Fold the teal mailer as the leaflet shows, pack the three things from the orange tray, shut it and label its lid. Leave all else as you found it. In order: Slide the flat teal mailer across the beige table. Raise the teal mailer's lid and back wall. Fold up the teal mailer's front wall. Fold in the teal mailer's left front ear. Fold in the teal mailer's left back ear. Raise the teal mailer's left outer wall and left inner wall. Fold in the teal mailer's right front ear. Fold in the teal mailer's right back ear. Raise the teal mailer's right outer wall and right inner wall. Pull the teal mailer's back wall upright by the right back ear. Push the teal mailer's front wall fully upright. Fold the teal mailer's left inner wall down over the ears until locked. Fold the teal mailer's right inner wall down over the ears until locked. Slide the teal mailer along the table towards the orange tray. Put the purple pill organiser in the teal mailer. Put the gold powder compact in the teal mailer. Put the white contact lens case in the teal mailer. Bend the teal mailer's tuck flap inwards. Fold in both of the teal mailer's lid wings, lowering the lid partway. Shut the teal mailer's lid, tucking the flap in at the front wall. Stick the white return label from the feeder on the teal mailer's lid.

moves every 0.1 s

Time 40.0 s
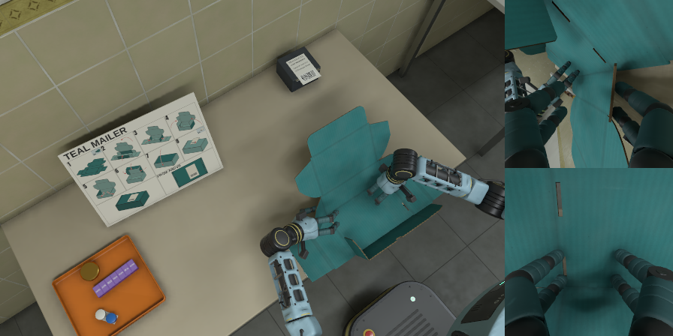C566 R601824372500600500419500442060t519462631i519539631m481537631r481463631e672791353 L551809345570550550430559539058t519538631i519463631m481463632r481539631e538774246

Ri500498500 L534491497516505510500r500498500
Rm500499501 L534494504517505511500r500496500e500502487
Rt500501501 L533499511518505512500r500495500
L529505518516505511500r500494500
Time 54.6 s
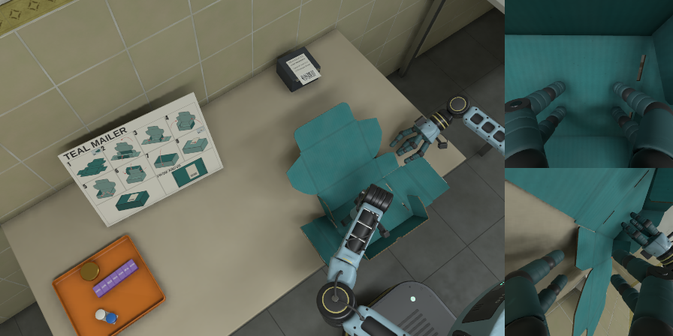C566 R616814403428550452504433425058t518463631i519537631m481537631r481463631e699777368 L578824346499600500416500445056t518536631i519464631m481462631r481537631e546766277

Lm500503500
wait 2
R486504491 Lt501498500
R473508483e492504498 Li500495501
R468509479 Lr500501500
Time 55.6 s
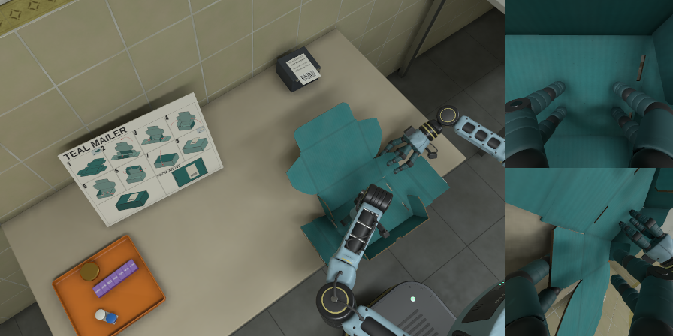C566 R607815395428550452503434425058t518463631i519537631m481537631r481463631e701779366 L578824346500600500416500445056t519536631i519464631m481463631r481537631e546766276

R511480475505498504500
R505484470510497507500 Lt500500501
R499487468514496509500t500502501
R491490468516495510500 Lm500502501
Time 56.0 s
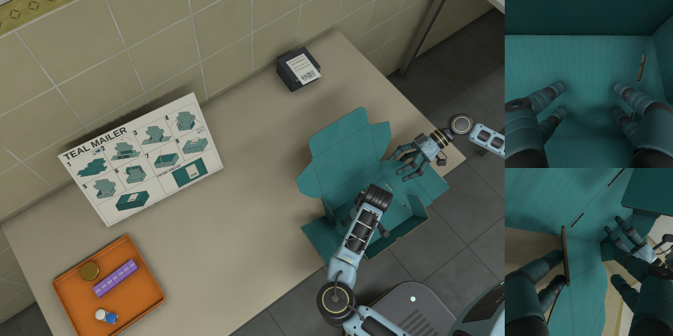C566 R610808385425550456509443418058t518462631i519537631m481537631r481461631e713779364 L578824346500600500416500445056t519536631i519464631m481463631r481538631e546766277

R484492470517494510500t500501500e510501496 Li500493501r500500501
R477497474518494510500r500504500
R473502478518495510500r500505500 Lr500499500
R470509484514496508500r500505499 Li500493501
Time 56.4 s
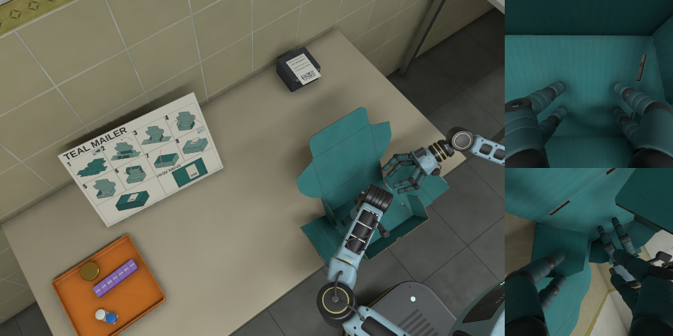C566 R604807375422550463521464409057t518463631i519537631m481537631r481462631e715780362 L578824346500600500416500445056t519536631i519464631m481463631r481538631e546766276

R469514491509497506500r500504499 Li500492501
R469520498 Lt500501500m500502500
R474522501r500501500 Lr500499500
R495504502501500500500r500498500
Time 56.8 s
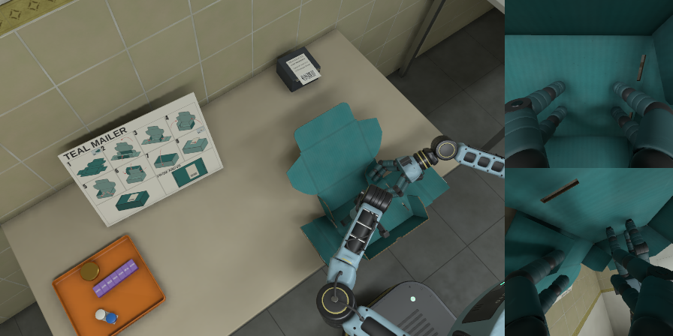C566 R594812373420548464525472407057t518463631i519537631m481537631r481465630e706785362 L578824346500600500416500445056t519536631i519464631m481463631r481538631e546766276

R519483503500501499500t500499500 Li500492500
R535475512491503494500 Lt500502501m500502500
R539481524480505490500e518481507 L500511498
R541487535480504490500r500499501
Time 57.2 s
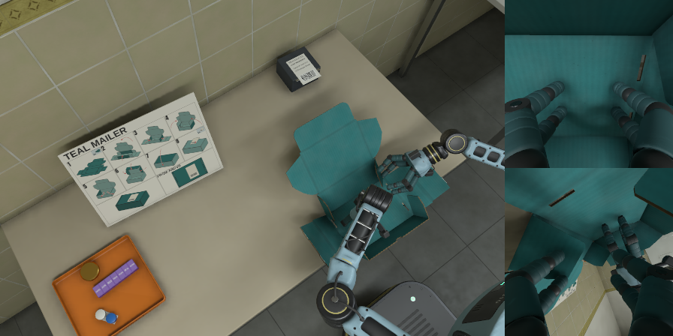C566 R600808375421549463522467408058t518463631i519537631m481537631r481464630e713781363 L578824346500600501416500445057t519536631i519463631m481463631r481538631e546766276

R544490538486503493500 Lt500502501
R545493528490504494500 Lr500498500
R546498513489507492500 Li500495500
R548506491484513487500 Lt500503501i500496501
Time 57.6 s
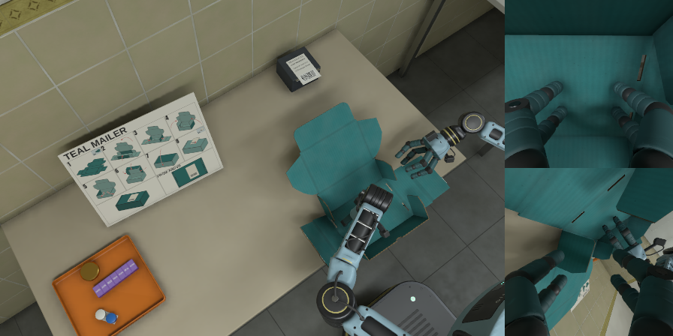C566 R616804387424550459513449415058t518463631i519537631m481537631r481463631e720776363 L578824346500600500416500445059t519536631i519461631m481463631r481538631e546766276

R551512473479518483500 Lm500501500
R555516461475522479500e559452479 Li500497501
R558518457473524477500 Li500498500
R560518456471525477500 Lr500498500
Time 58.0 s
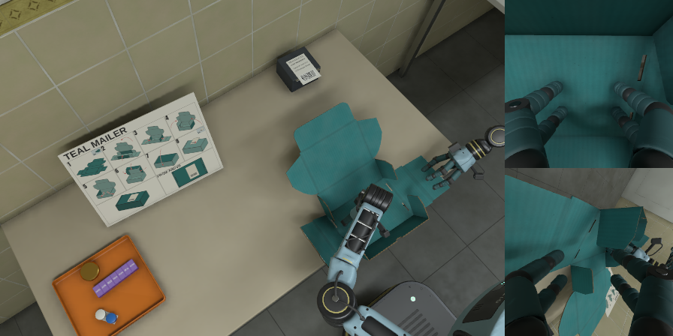C566 R635809378426556463481430431058t518463631i519537631m481537631r481463631e740760356 L578824346500600500416500445060t519537631i519461631m481464631r481537631e546766277

R558517458472525478500
R546514467478519482500 Li500499500
R531510477485513487500 Lm500500501
R516505488491506493500 Li500500501
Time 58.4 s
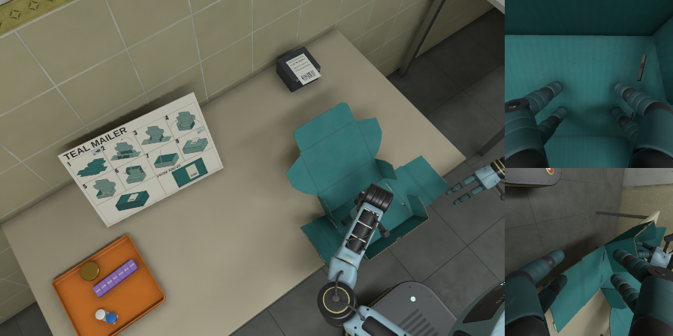C566 R655815365431563465446423466058t518463631i519537631m481537631r481463631e747738351 L578824346500600500416500445060t518537631i519461631m481464631r481537631e546766277

hold
Li500501501
Lm500499500
hold
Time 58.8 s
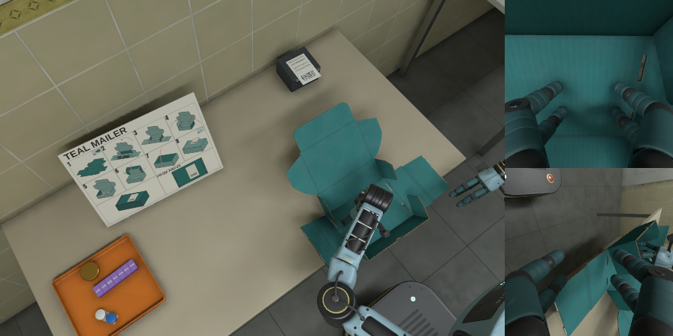C566 R657815363432564464443423470058t518463631i519537631m481537631r481463631e747736350 L579824346500600500416500445060t518537631i519461631m481464631r481536631e546766276

R499503499 Li500502500
R498516498 Lm500498500
R496528499
R490527508 Li500503500
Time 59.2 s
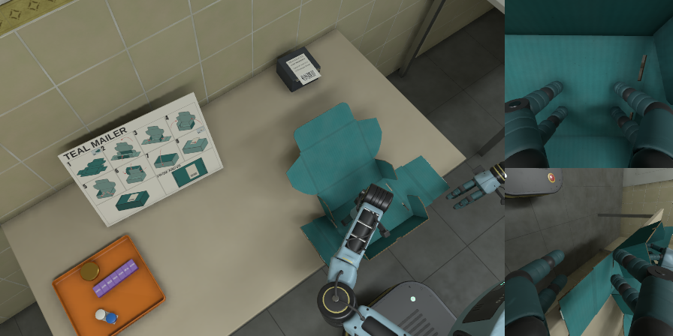C566 R657820363432564464444423470058t518463631i519537631m481537631r481463631e747741351 L579824346500600500416500445060t518537631i519461631m481464631r481536631e546766277

R484518518
R480506525 Li500504500r500500501
R481497524 Lm500497500
R486485514500501500500 Lt501502500
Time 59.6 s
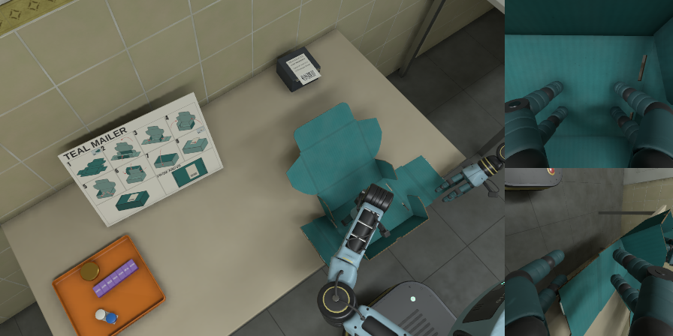C566 R651824370432564464444423470058t518463631i519537631m481537631r481463631e745754353 L579824346500600500416500445060t518537631i519461631m481464631r481537631e546766277

R490472504 Li500505500
R480460503502498496500 Li500505501m500497501
R466453510505495491500
R453454515508493487500r500501499
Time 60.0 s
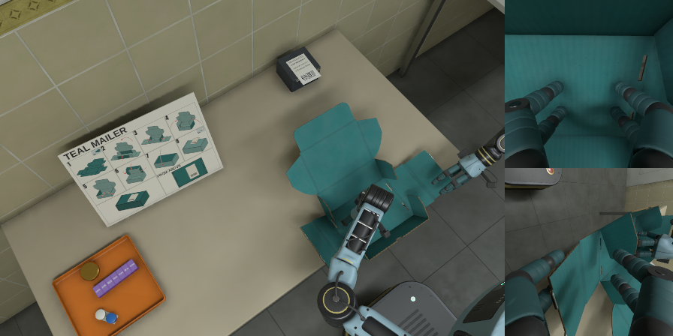C566 R642810373437569463440428466059t518462631i519537631m481537631r481462631e743756355 L579824346500600501416500445060t519538631i519461631m481463631r481537631e546766276

R448458514510493484500 Li500506500
R449462499511495482500t500501500
R451464482512497481500t500502500r500501500
R447470467514499479500e428503530 Lr500501500
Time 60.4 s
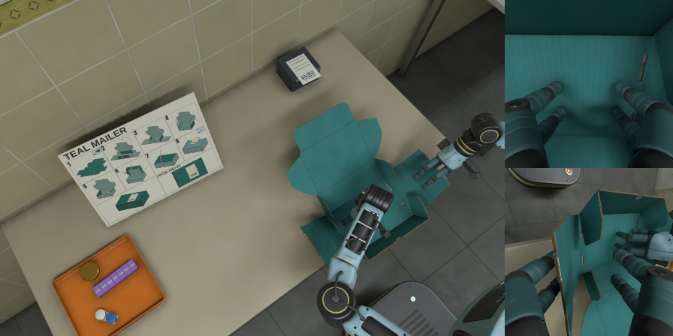C566 R625797372457585471429448453059t518462631i519537631m481537631r481462631e722768366 L579824346500600501416500445060t519538631i519462631m481463631r481537631e546766276

R442478462515500479500 Lt500500501i500507501m500498500r500501500
R443489463514500480500 Lr500501500
R455497471511500485500 Lr500501500
R493500494501500498500 Lr500501500
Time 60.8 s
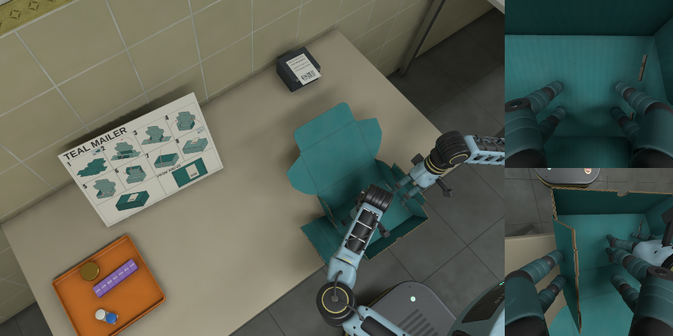C566 R608793361478596485420473447058t518463631i519537631m481537631r481462631e693766373 L579824346500600500416500445060t519538631i519461631m481462631r481537631e546766277

R531501518493500511500 Li500508500m500499500
R548506530489500518500 Lm500501500
R545511529490500517500 Li500509500
R532506521493500511500 Li500509500m500501500
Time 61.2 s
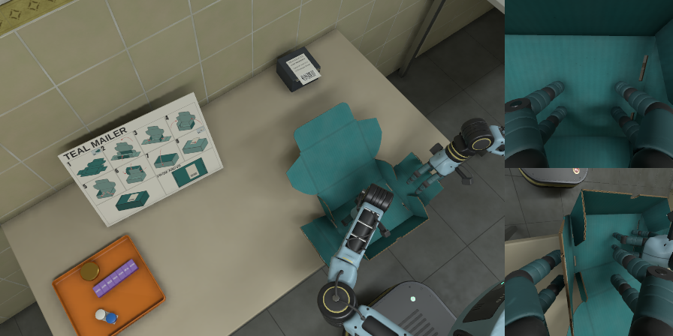C566 R621795369462589475426454451057t518463631i519537631m481537631r481463631e713768369 L579824346500600500417500445060t519539631i519462631m481463631r481538631e546766277

R526494517495500507500 Lt500497500i500506500m500504500r500495500
R536477520494500507500 Lt500492499i500510499m500510499r500489499
R544468525494500507500t500499500 Lt500489499i500517498m500516498r500483498
R509482523505501495500 Li500516498m500514498r500486498
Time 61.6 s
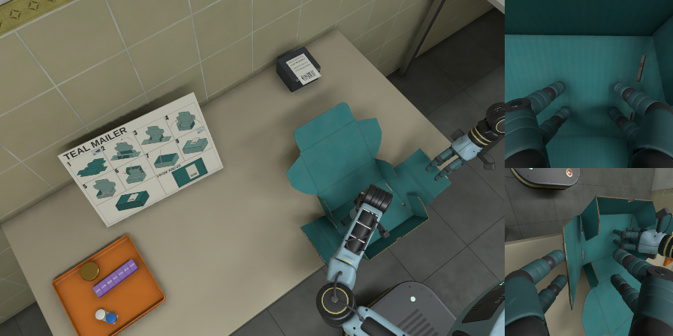C566 R633789376453583469431444455057t518463631i519537631m481537631r481463631e727763365 L578824346500600500417500445056t519536631i519464631m481468631r481533630e546766276

R459505516519501479500 Lt500494499i500510499m500506499r500493499
R425518511528502470500 Lt500497500i500504500m500497501r500503501
R420518508531503469500 Lt500498501i500500501m500493501r500507501
R440512506526503476500t500501500 Lt500499501i500498501m500492501r500508501
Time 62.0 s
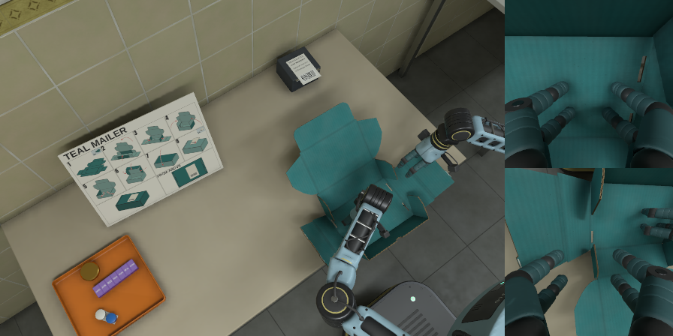C566 R616793382479597493419478445058t518462631i519537631m481537631r481463631e698764373 L578825346500600500416500445049t519534630i519468630m481475630r481525629e546766276

R461507504519502484500 Lt500501501i500498501m500492501r500508501
R480503502511501492500 Lt500502501i500498501m500493501r500507501
R491501501 Lr500506501
Lt500503501i500497501m500494501
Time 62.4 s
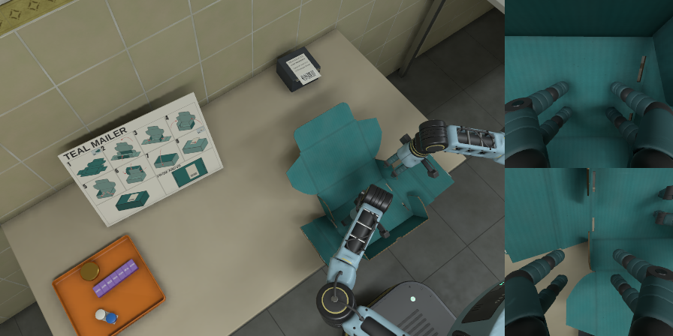C566 R607794384493599510417499445058t518463631i519537631m481537631r481463631e683762373 L578825346500600500416500445049t519533630i519468630m481470630r481530630e546766276

Lr500505501
Lr500505501
R499503500t500505500i500495500m500495500r500505500 Li500496501
R497513498e500500500
R496524497i500495500m500495500r500505500e500507498 Lm500495501r500505501
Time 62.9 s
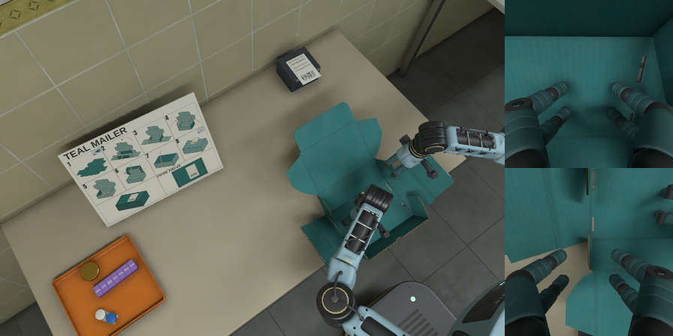C566 R606796383493599510417500445051t518467631i519534631m481534631r481466631e683762373 L579825346500600500416500445049t519534630i519468630m481469630r481531630e546766276

R496529497t500506499i500490498m500490498r500510498e501510497
R498529498t500501500i500499500m500499500r500501500
R499525499500500500500i500501500m500501500
R500522500r500497501
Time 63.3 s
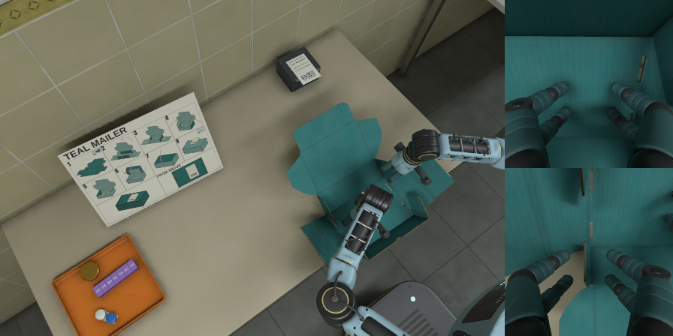C566 R605806383493599510417500445044t518469631i519530631m481530631r481470631e684766372 L579825346500600500416500445049t519534630i519468630m481469630r481531630e546766276

R499514500
R499507500
hold
hold
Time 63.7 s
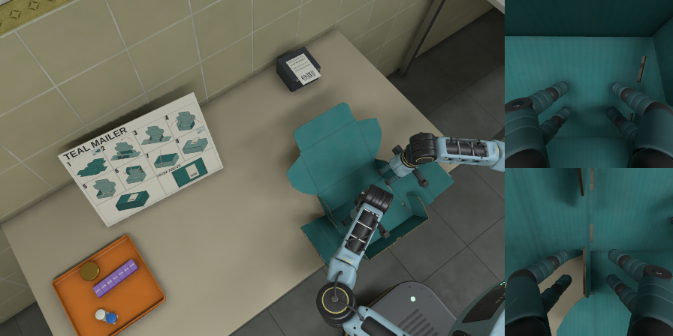C566 R605810383493599510417500445046t518469631i519531631m481531631r481469631e684767371 L579825346500600500416500445049t519534630i519468630m481469630r481531630e546766276

hold
Rm500492501r500509501
Rm500485497r500515497
Rm500485497r500515497
Rm500485496r500515496
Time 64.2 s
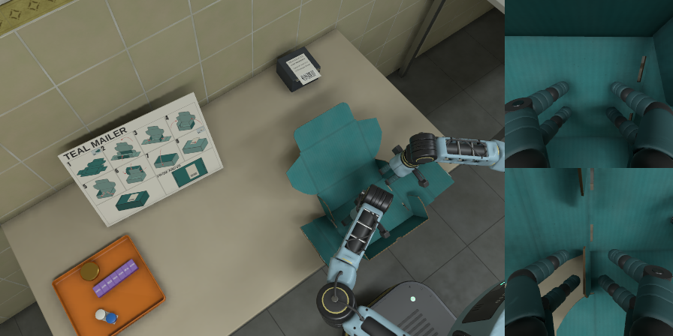C566 R605810383493599510417500445046t518469631i519531631m481518629r481482629e684767371 L579825346500600500416500445049t519534630i519468630m481469630r481531630e546766276

Rm500486495r500514495
Rm500486494r500514494
Rm500487493r500513493
Rm500487493r500513493
Rm500487493r500513493
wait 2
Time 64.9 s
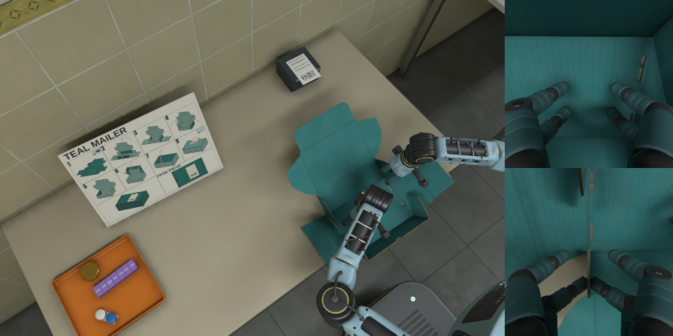C566 R605810383493599510417500445046t518469631i519531631m481507625r481493625e684767371 L579825346500600500416500445049t519534630i519468630m481469630r481531630e546766276

R504500493
R509501486
R512504481
R512507480
